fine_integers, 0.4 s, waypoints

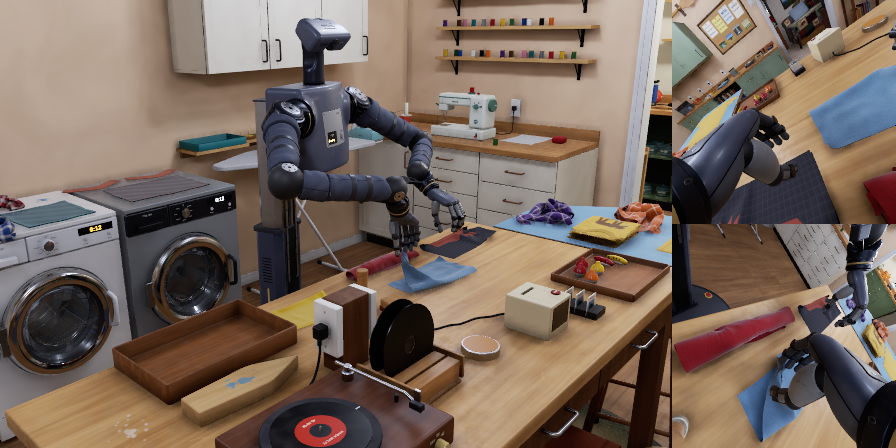R 427 -175 96, 8 -9 -99, -16 98 -11, 36, tips 15 21 124, 21 72 125, 4 73 126, -13 73 121, -28 75 109. L 484 92 91, 21 -16 -97, -94 24 -24, 36, tips 15 -21 124, 21 -73 125, 4 -72 125, -13 -73 122, -28 -75 109. Base. Camera 1099 -1813 734, -45 84 -30, 88 47 -2
42749,-17511,9570,-2576,30516,-1546,3643,1519,2103,12448,2137,7234,12499,384,7258,12552,-1270,7283,12133,-2796,7452,10902,48372,9192,9145,-18522,24235,-3909,3634,1501,-2109,12407,2073,-7278,12525,387,-7208,12529,-1264,-7290,12151,-2753,-7489,10901,0,0,0

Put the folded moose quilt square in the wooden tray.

42713,-11125,10384,4360,30787,-972,3665,1515,2115,12449,2141,7269,12500,381,7325,12554,-1267,7290,12129,-2788,7460,10899,47681,17669,9853,-19019,24205,-2472,3669,1506,-2076,12403,2084,-7308,12550,384,-7214,12526,-1247,-7318,12123,-2767,-7506,10908,1,0,-2
